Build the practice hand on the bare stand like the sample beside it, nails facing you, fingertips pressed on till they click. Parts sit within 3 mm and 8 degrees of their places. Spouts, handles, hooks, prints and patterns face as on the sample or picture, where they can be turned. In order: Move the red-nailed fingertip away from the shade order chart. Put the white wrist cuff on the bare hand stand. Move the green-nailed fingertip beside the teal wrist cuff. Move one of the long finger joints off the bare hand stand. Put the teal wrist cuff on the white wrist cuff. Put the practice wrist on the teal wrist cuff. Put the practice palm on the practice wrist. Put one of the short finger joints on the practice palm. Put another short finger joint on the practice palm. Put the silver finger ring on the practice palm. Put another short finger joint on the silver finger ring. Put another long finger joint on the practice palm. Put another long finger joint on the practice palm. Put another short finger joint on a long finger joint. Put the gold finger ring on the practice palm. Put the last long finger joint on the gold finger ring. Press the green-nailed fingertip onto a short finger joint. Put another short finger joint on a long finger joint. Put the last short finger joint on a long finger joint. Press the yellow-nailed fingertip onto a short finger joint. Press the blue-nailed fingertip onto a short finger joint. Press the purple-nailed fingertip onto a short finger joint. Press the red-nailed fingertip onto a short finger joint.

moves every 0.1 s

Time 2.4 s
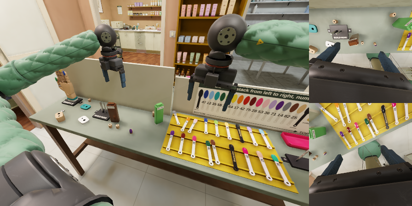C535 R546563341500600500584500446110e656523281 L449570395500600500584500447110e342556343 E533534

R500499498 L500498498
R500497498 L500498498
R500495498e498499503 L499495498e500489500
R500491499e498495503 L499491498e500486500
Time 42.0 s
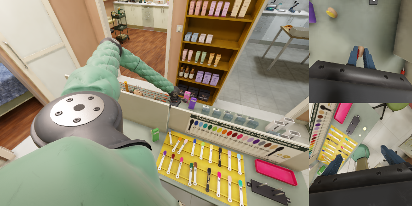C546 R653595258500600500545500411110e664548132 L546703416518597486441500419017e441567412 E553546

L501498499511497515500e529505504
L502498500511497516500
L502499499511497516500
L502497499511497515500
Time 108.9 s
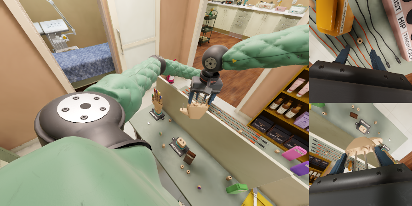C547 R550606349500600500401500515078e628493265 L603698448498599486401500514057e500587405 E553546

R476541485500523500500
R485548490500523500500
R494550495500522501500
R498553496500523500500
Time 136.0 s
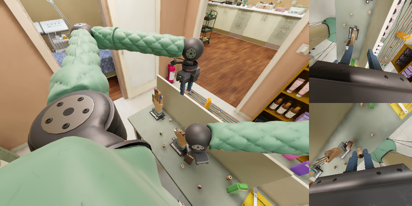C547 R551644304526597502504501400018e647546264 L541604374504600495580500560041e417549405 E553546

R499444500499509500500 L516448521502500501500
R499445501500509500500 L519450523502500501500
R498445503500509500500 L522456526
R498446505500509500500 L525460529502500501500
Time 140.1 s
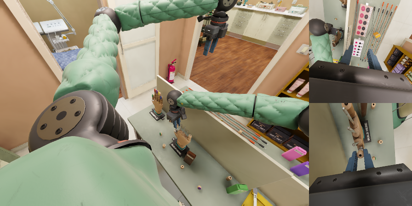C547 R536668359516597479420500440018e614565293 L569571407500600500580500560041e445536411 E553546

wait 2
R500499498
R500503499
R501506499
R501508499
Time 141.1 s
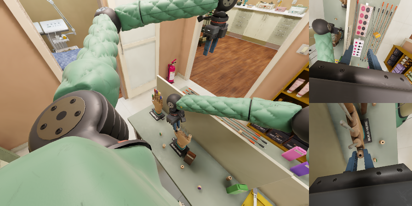C547 R536676359516597479420500440018e613570294 L569571407500600500580500560041e445536411 E553546

R500511498e496518500
R499505498e497518499
Re497510500
hold
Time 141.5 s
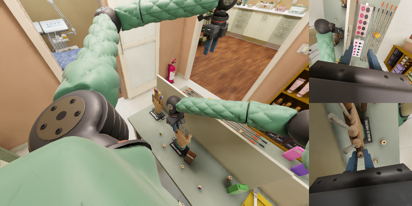C547 R536679359516597479420500440018e613573293 L569570407500600500580500560041e445536411 E553546

hold
hold
R500499499500500500521
hold
hold
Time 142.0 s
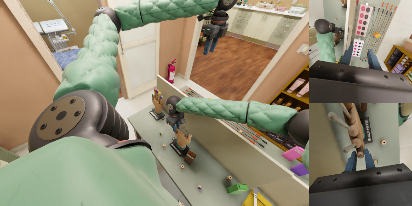C547 R536679359516597479420500440033e613573293 L569570407500600500580500560041e445536411 E553546

hold
hold
hold
R500496498
R500487498
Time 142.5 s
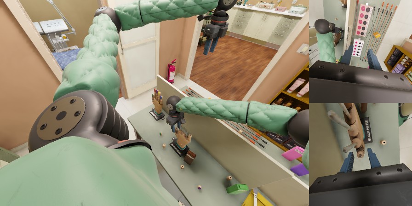C547 R536679359516597479420500440039e613573293 L569570407500600500580500560041e445536411 E553546

R500476498
R500461499
R499451499501501500500
R499446498502506501500
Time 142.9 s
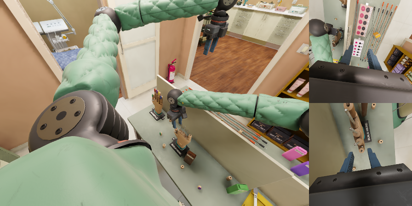C547 R536664359515597480420500440039e616564292 L569570407500600500580500560041e445536411 E553546

R499444498504513503500
R499443498505518504500
R501443497506521503500
R502444496507523503500
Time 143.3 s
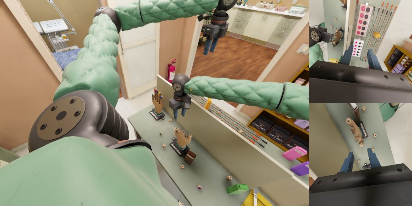C547 R536643359508598484409500458039e624553287 L569570407500600500580500560041e445536411 E553546

R505446494508523503500
R510452489507521502500
R516461484507520501500
R523478478506518500500
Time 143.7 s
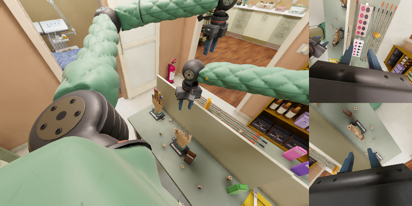C547 R540620355500600495400500493039e635542277 L569570407500600500580500560041e445536411 E553546

R530492472506518500500
R536498466507520499500
R540501462508522499500
R540503462508523498500
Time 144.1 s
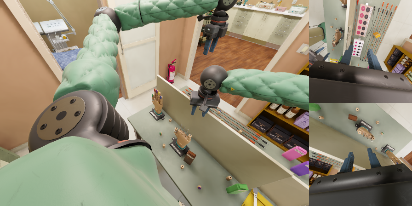C547 R555618342501600506403500522039e649539260 L569570407500600500580500560041e445536411 E553546

R541506461508524497500
R540508462507523497500e525500456
R540512463506522496500
R540517464506522495500
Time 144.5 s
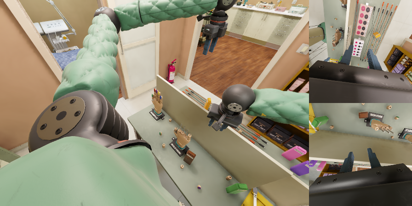C547 R572622327509598515416500554039e660538240 L569570408500600500580500560041e444536412 E553546

R539522464506523494500
R537526466506523494500e514518467
R535532468505523494500e511522472 Le506499501
R531536471504523493500e508526481
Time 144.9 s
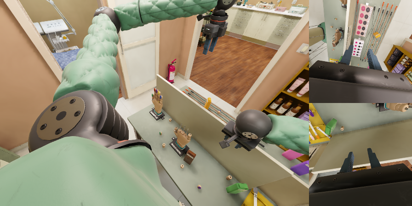C547 R589633313523596518439500579039e667545225 L569570408500600500580500560041e444536412 E553546

R528541473504523492500e504529488 Le506499501
R524546476504523492500e501534495
R521547480503523492500e500538498
R518551482502523492500e496543504
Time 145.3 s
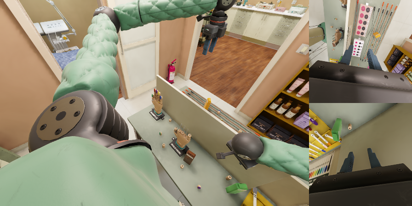C547 R600653304539591513470500595039e668559221 L569570408500600500580500560041e443536412 E553546

R514552485501523491500e493545510
R510551488501523491500e489545515
R506551490501522492500e486546516
R504547492500520492500e485544515
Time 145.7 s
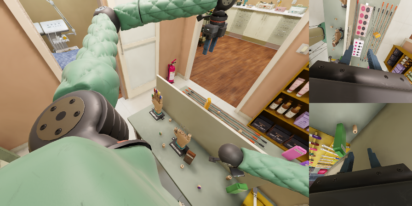C547 R604673299551586500500500600039e664578225 L569570408500600500580500560041e443536412 E553546

R502542493499517493500e485539514
R501531496499510496500e489527509
R500518498500504499500e493515505
R500508498
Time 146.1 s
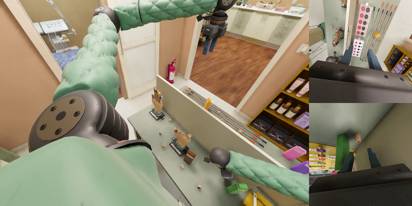C547 R606691297556582488521500598039e660591229 L569570408500600500580500560041e444536412 E553546

L500498497
hold
hold
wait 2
R500499500
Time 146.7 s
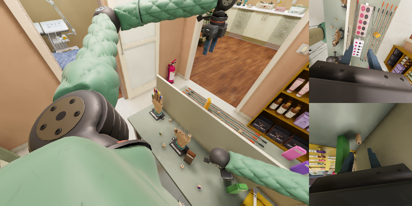C547 R606692297556582488521500598039e660591229 L569570408500600500580500560041e444536412 E553546

hold
hold
R504504497
R508510495
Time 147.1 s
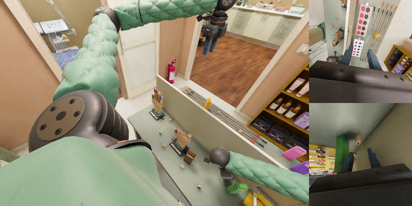C547 R606692297556582488521500598039e660591228 L569570408500600500580500560041e444536412 E553546

R510516494
R510519495
R506520497
R502519498e495509505
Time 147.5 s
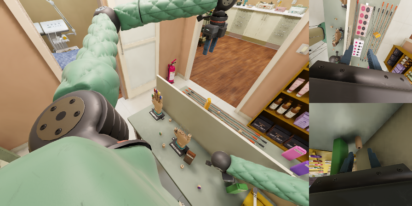C547 R610701296556582488521500598039e659595226 L569570408500600500580500560041e444536412 E553546

R499517499
R499513499
R499507498
R500501498
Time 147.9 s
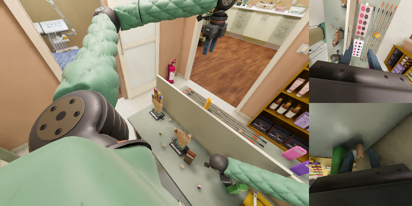C547 R610706296556582488521500598039e658598227 L569570408500600500580500560041e444536412 E553546

hold
hold
R500499499500500500461
hold
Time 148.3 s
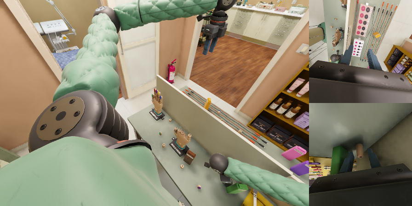C547 R610707296556582488521500598039e658598227 L569570408500600500580500560041e444536412 E553546

hold
hold
hold
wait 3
R499497499
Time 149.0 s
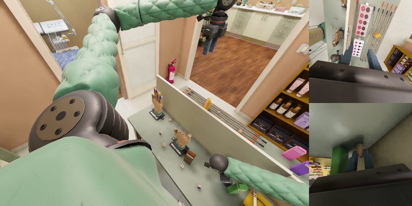C547 R610707296556582488521500598018e658598227 L569570408500600500580500560041e444536412 E553546

R496490498
R492483498
R491478498
R492476499500499500500e502488506
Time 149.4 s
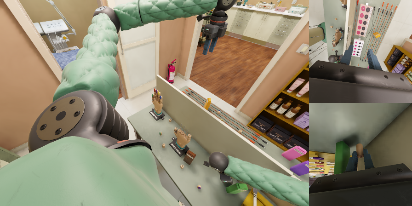C547 R608701295556582488520500598018e659596227 L569570408500600500580500560041e444536412 E553546

R491470502500495500500e503483508
R489464505500492499500e503479511
R486456506500490500500e503474512
R483449508500488500500e504468513
